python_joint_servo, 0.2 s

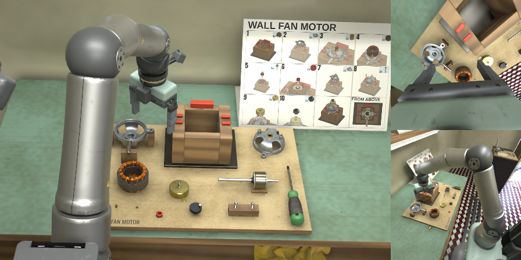R joints 6 24 -9 100 4 56 22, 536 -113 153, 0 0 -100, -62 -78 0, 104. Torso joints 467. Base. Camera -701 -164 1191, 76 -3 -65, -1 -100 4
arm.servo_j([0.108, 0.425, -0.148, 1.750, 0.076, 0.971, 0.389])
arm.gripper.move(0.104)
torso.move(0.467)
base.move(0.000, 0.000, 0.000)

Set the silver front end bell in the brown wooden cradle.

arm.servo_j([0.040, 0.511, -0.146, 1.681, 0.088, 0.956, 0.522])
